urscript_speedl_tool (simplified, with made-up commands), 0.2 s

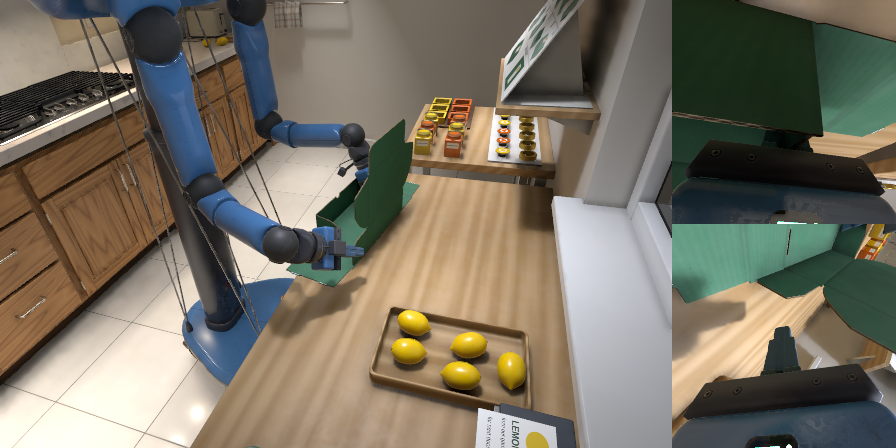R 11 639 820, 70 51 49, 5 -73 68, 0. L 108 707 1170, 40 89 -23, 50 0 87, 7. Base. Camera 728, -3 56 83, 100 6 0

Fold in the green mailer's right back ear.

right: speedl(in_tool([0.060, 0.011, 0.103, 0.54, 0.22, 1.15]), a=5)
right: rq_move(254)
left: speedl(in_tool([0.000, 0.000, 0.000, 0.00, 0.00, 0.00]), a=5)
left: rq_move(255)
set_base([0.000, 0.000, 0.00])
